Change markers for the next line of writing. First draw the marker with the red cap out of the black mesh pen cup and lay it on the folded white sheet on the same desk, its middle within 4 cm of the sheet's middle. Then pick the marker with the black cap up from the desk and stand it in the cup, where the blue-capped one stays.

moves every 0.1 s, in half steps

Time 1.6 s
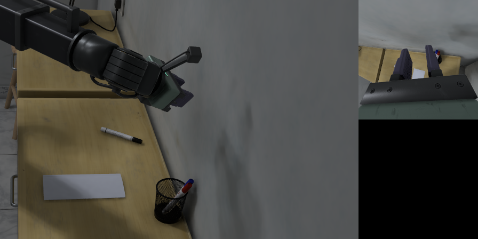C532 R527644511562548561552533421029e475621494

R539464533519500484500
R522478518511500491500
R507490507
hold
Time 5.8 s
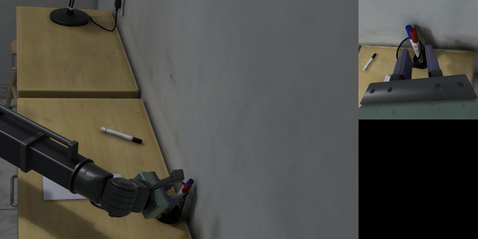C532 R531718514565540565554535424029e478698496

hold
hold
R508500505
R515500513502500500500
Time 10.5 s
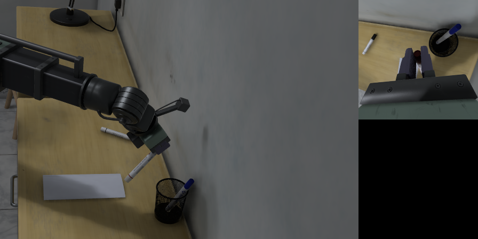C532 R519701538541582540555512418014e476660524

R435546542456482528500
R435536542458482530500
R435528542461480531500
R435522540463480531500
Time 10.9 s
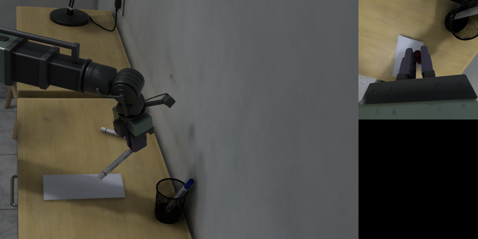C532 R505708547517597515566500425014e472661542

R433514540463482533500
R433506542463482535500
R437500540467484535500
R443494535471488533500
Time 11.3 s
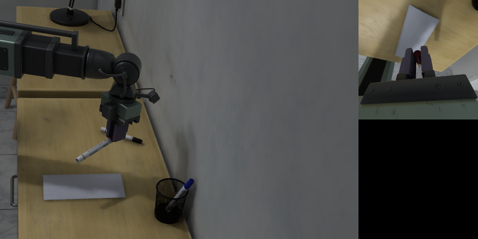C532 R490709555493599489575498434014e469661559

R456490528478492524500
R471492518485494517500
R487496509493498509500
hold
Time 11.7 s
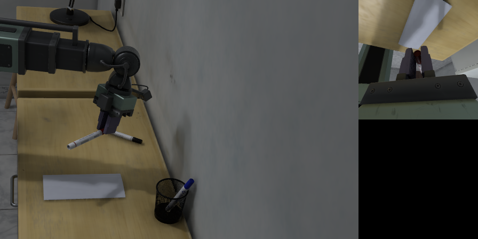C532 R485708559483596479577500436014e468661568

hold
hold
R500502500
R500512500e500512500
R500524500e502526500
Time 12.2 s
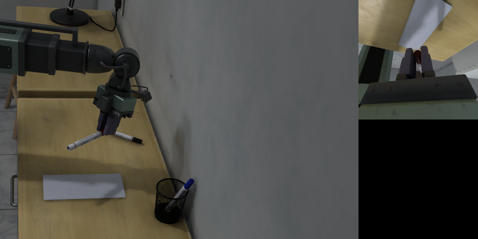C532 R485709558483596479577500436014e468662568

R500538500e500536500
R500550500e500542498
R500556500e498544498
R500556500e500544498
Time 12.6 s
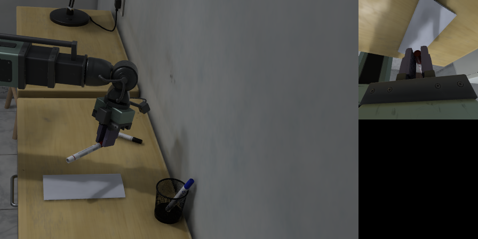C532 R485719558484597480577500436014e468671567

R500556500e500544498
R500556500e500544500
R500554500e502544500
R500554500e502544500
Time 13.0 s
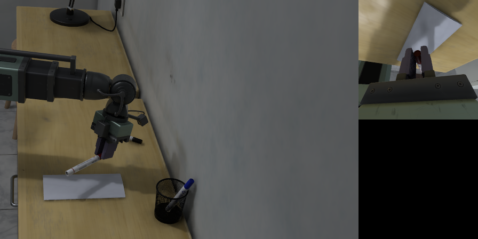C532 R485729558484597480577500436014e468681567

R500556500e500544500
R500556500e500544500
R500554500e502544500
R500550500e502544500
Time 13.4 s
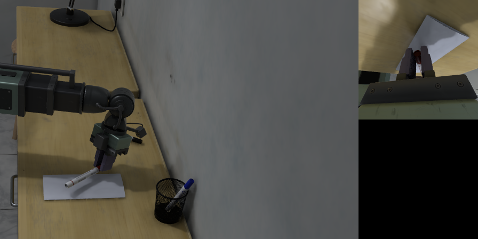C532 R485739558484597480577500436014e468691567

R500542500e504544504
R500528500498500502500e504528502
hold
hold
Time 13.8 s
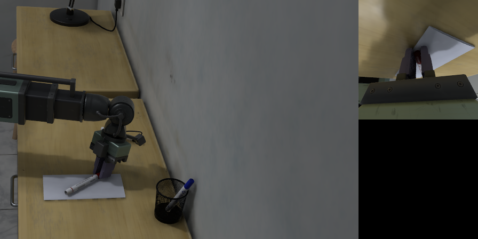C532 R485744558483596479577500436014e468697568

hold
hold
R500500500500500500522
hold
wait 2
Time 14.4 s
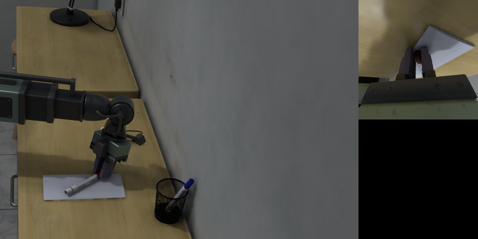C532 R485744558483596479577500436022e468697568

hold
hold
hold
hold
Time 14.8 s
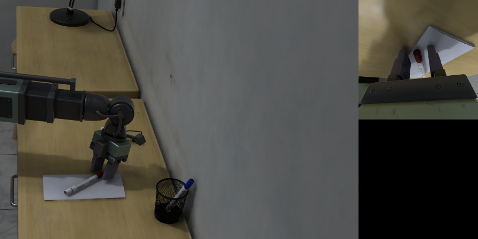C532 R485744558483596479577500436036e468697568

hold
hold
R500498500
R500486500e500486500
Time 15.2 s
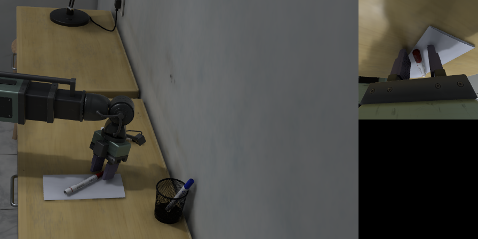C532 R485744558483596479577500436036e468697568

R500472500e500472500
R500464500e500464500
R500466500e500466500
R500480500e500480500
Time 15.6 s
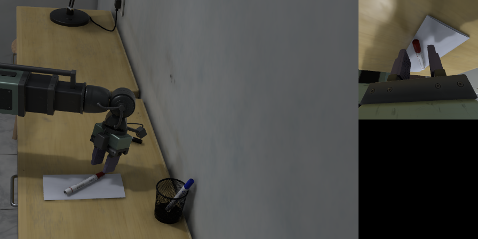C532 R485737558483596479577500436036e468690568

hold
hold
hold
hold
R505502508502490502500
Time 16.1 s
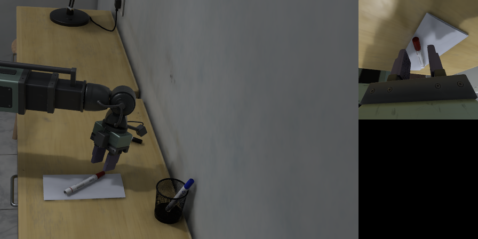C532 R485736559483596479577500437036e468689568

R510502519506476501500
R517502533510462503500
R520502544514450505500
R524504550514444505500
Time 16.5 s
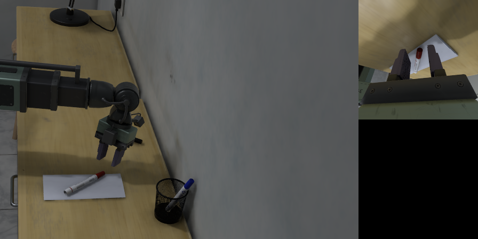C532 R489737567486597482593507465036e470689572

R524504548514442503500
R522504548514442503500
R522502550512444501504
R524502550512444501500
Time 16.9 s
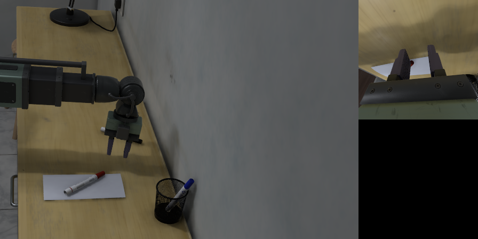C532 R494737578491599487599510509036e473689579

R522502550512442501507
R524502550510442499500
R524502550510444499511
R524502550510444499500
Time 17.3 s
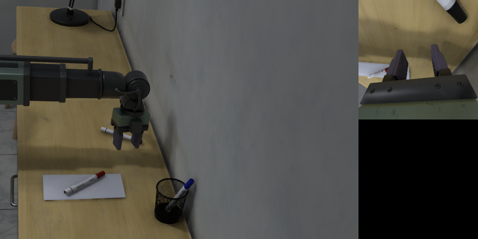C532 R499738589496600491586508551047e477689587

R522502550508442497500
R522500550508442497500
R524500550508442497500
R522500546506446496500
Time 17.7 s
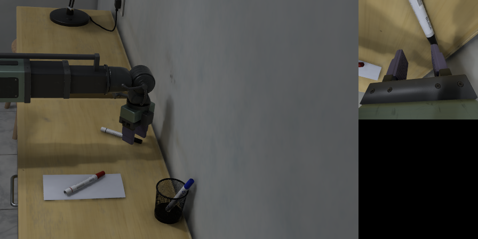C532 R505738600501600496555503583047e480689594

R520500542506452496500
R515500533504464498500
R510500521502476498500
R505500510502488498500
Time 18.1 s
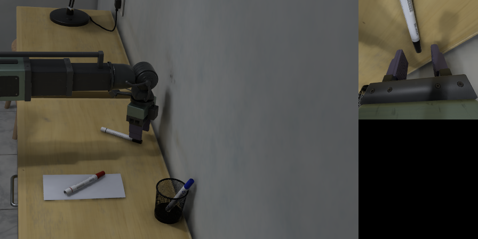C532 R507738606503600499533500594047e482689599

hold
R500500500
hold
R500502500
R500510500e500510500
R500524500e500524500
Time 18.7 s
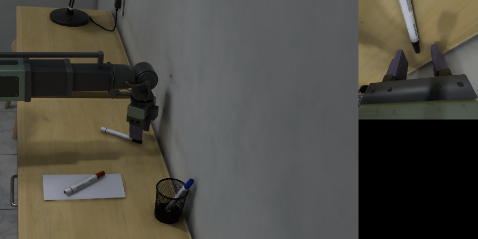C532 R507739606504600499533500594047e482690599

R500536500e500536500
R500538500e500538500
R500526500e500526500
hold
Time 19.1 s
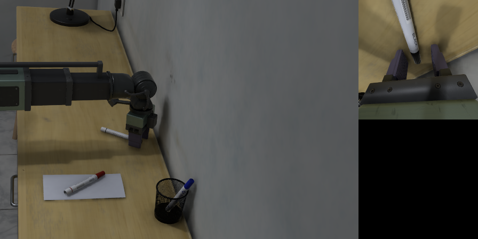C532 R507746606504600499533500594047e482697599

hold
R500498500
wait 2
R496500498500500500483
R494500497500500500460
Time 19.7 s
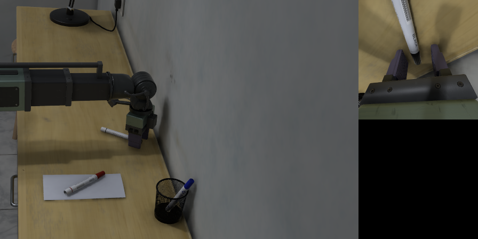C532 R507746606504600499533500594047e481697599

R496500496500500500460
R500500498500500500460
R500500500498500500460
R500500500498500500472
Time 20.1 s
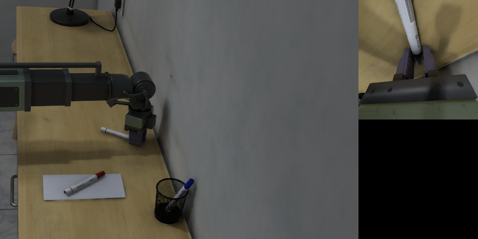C532 R507746605504600498533500594015e481697599

hold
hold
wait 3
R500496500
R500484500e502484498
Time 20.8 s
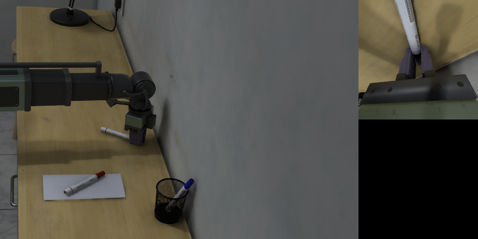C532 R507746605504600498533501594014e481697599

R500466500e502468500
R500452500e502458500
R500444500e500454500
R500442500e500456500
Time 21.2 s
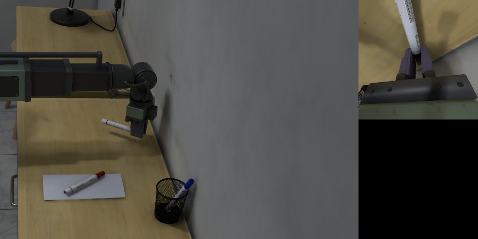C532 R507737605504600498533500594014e481688599

R500444500e500456500
R500444500e502456500
R500450500e502456500
R500464500e502464500
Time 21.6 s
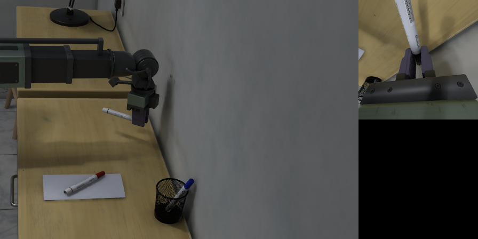C532 R507728605504600498533500594014e481678599

hold
hold
hold
hold
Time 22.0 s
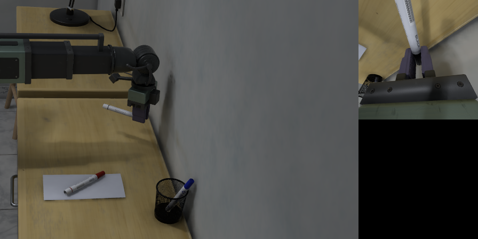C532 R507725605504600498533500594014e481676599

hold
R504500482494506497500
R513498459483514493500
R522494430471524486500
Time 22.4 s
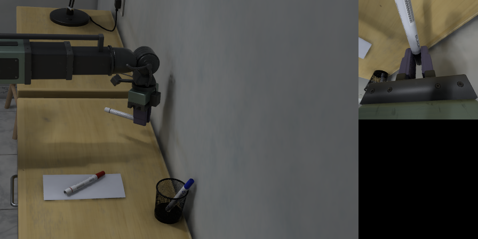C532 R509725599507599489540507591014e481676598

R528486405462532481500
R529478395458534476500
R529470395458534474500
R529464395457532470500
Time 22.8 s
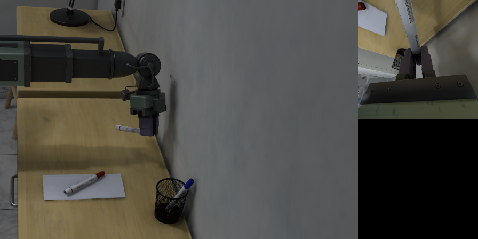C532 R515720577517589458564522573014e482676592

R531456393459530467500
R531448393459528463500
R531440393459526461500
R529434395459522461500
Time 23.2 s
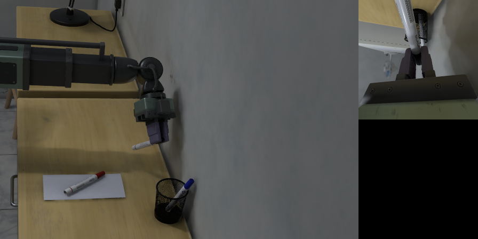C532 R522709554527566430583521551014e484677585

R527430397461518461500
R528426399461516461500
R528424401461514461500
R526424407463508465500
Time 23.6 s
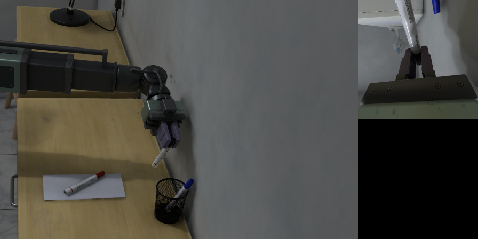C532 R528694532532535412592508537014e487676574

R523430418465506469500
R517446440474504478500
R511462461483502485500
R504478480489500493500
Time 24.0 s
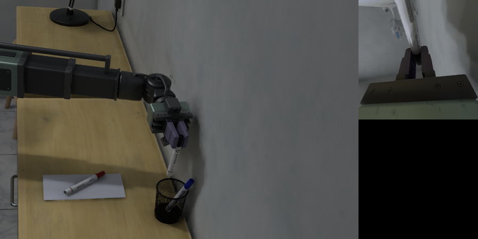C532 R531684520534515407594500534014e489676566

hold
hold
hold
R500504500
R500514500e500514500
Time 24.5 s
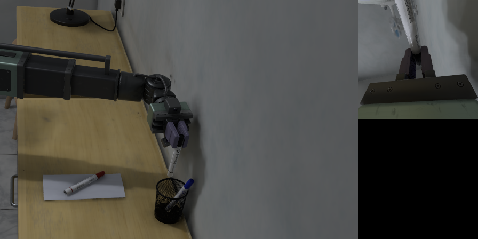C532 R531684520534514407594501534014e489676565

R500528500e500528500
R500540500e500538500
R500552500e500544500
R500556500e500544500
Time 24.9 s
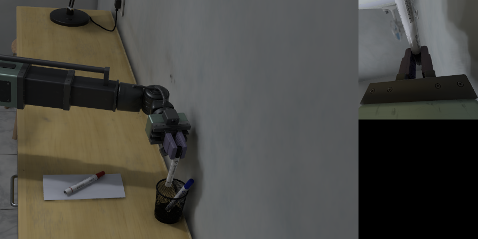C532 R531693520534515407594501534014e489684565

R500554500e500544500
R500552500498500498500e500544500
R500550500e500544500
R500550500e500544500
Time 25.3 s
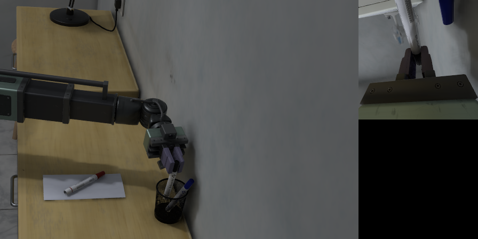C532 R531702520534516407594500534014e489694565

R500550500e500544500
R500548500e500544500
R500548500e500544500
R500542500e500544500
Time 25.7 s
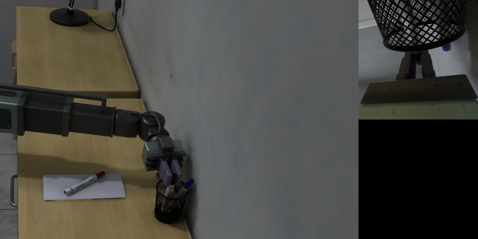C532 R531712520534516407594500534014e489704565

R500530500e500536500
hold
hold
hold
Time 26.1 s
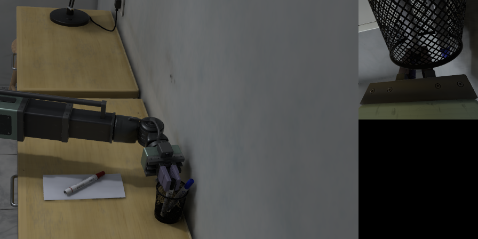C532 R531716520534514407594500534014e489709565

hold
hold
R500500500500500500517
hold
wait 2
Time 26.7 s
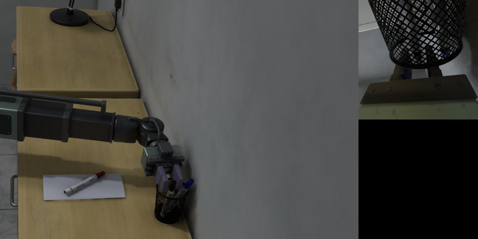C532 R531716520534514407594500534031e489709565

hold
hold
R498500504
R495496514498500500500
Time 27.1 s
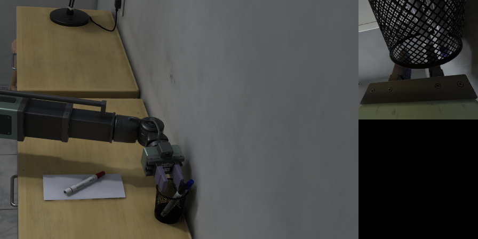C532 R531716520534514407594500534031e489709565

R490494527496500498500
R486490543494500499500
R479488560494500499540
R474490572494500497540
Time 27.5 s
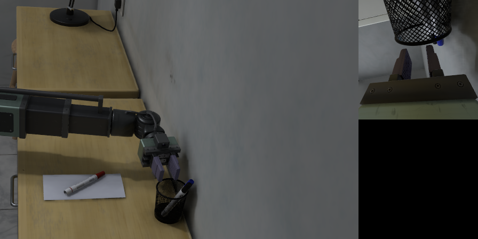C532 R528714528534511407594501535031e486709573

R471490579494500497540
R471492581494500499540
R472492577494500499540
R474492572496500498540
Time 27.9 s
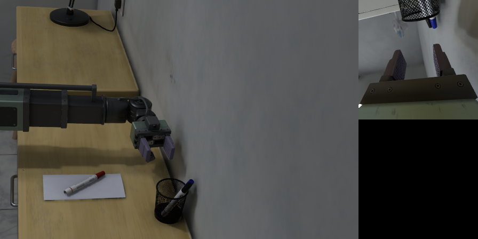C532 R521712547535506406594501535061e480709588

R477494562498500498533
R484494544498502498500
R490498525
R497500510498500500500
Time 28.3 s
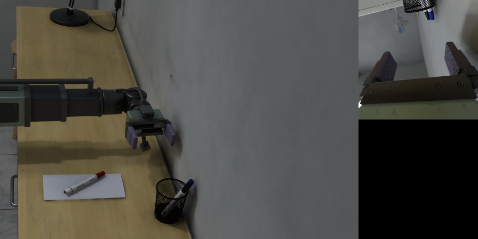C532 R517711557534504406594500534094e477709596

R500500502
R500500500
hold
hold
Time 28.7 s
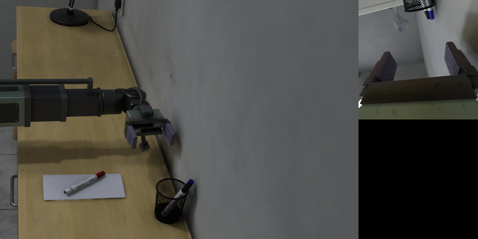C532 R517711558534503406594500534094e476709596

hold
hold
hold
hold
